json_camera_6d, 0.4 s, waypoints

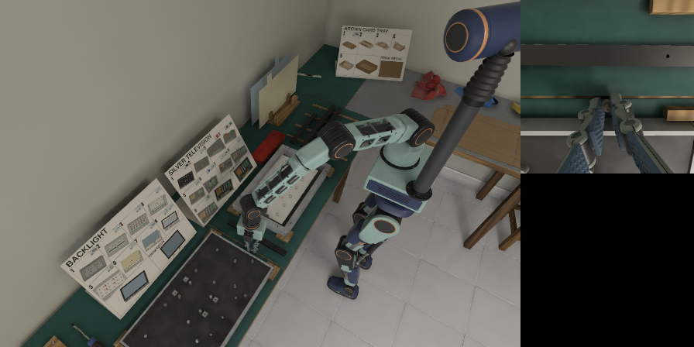R -32 294 1328, 0 65 76, 96 23 -19, 11. Base. Camera 1226, 0 -65 -76
{"arm": {"position": [-0.032, 0.294, 1.328], "rotation": [0.294, -0.724, 0.625, 0.956, 0.225, -0.189], "gripper": 0.011}, "base": [0.000, 0.000, 0.000]}

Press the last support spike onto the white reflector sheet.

{"arm": {"position": [-0.014, 0.240, 1.289], "rotation": [0.264, -0.736, 0.624, 0.964, 0.201, -0.172], "gripper": 0.000}, "base": [0.000, 0.000, 0.000]}
